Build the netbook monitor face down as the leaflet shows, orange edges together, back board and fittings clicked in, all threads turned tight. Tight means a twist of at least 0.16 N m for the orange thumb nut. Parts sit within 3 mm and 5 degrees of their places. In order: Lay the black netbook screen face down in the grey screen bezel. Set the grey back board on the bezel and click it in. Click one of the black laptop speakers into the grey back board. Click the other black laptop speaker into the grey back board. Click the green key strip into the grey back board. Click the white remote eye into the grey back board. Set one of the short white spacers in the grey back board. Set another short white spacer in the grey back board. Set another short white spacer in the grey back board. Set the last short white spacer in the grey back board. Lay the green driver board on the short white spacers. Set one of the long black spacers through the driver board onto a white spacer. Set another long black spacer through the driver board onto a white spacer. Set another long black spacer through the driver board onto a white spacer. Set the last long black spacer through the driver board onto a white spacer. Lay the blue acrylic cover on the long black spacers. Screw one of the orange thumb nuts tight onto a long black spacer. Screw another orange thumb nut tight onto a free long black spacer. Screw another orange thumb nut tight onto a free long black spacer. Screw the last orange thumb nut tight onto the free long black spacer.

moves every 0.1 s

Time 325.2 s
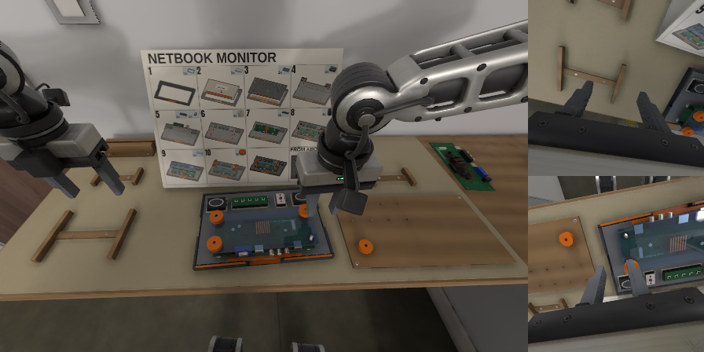C547 R527584302500600500402500482033e593504286 L424577308500600500600500508070e374521256 E504547

R513500495500457500503
R513500494500457500500
R513500494500458500500
R513500494500458500500
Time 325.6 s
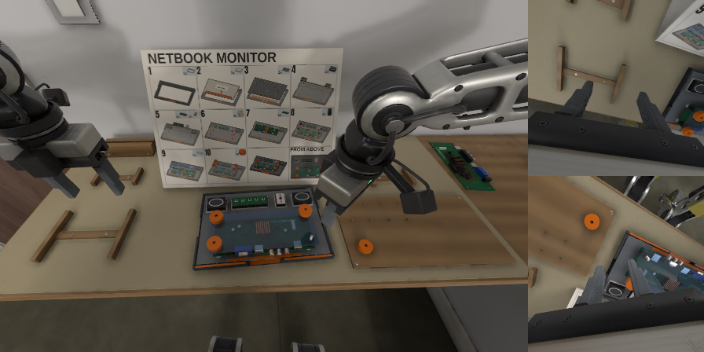C547 R533583300500600500432500427036e599507283 L424576308500600500600500508070e374521256 E504547

R513500494500458500500e512504491
R512501494500458500500e512503491
R512500494500458500503e511504491
R513500494500457500500e514505489
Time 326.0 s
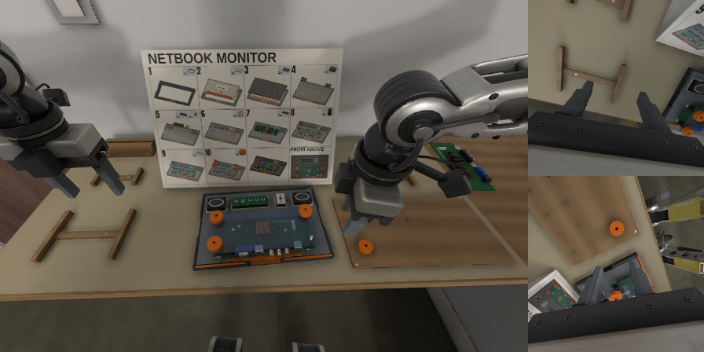C547 R538584297500600500488500401039e605509279 L424577308500600500600500508070e374521256 E504547

R513500494500457500500
R513500494500458499500
R513500494500458499500
R513500494500458500500
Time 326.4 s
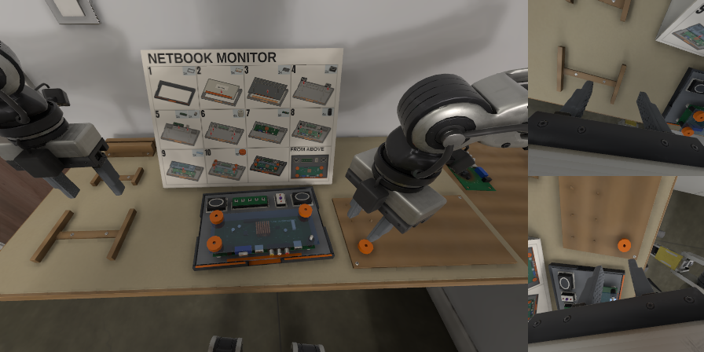C547 R544584295500600500549500413039e610512274 L424577308500600500600500508070e374521256 E504547

R513501494500458500500e512504487
R511505495500463500500e508503490
R509510496500470500500
R506516497500480500500
